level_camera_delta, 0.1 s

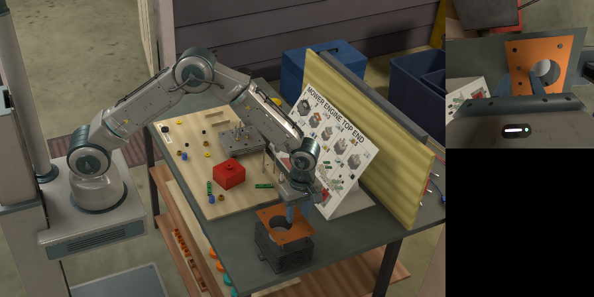R 212 1080 1051, 0 100 -1, -92 0 -40, 40. Base. Camera 1926, 0 62 78, 100 0 0

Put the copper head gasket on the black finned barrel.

R500505500500500500494 B500500500
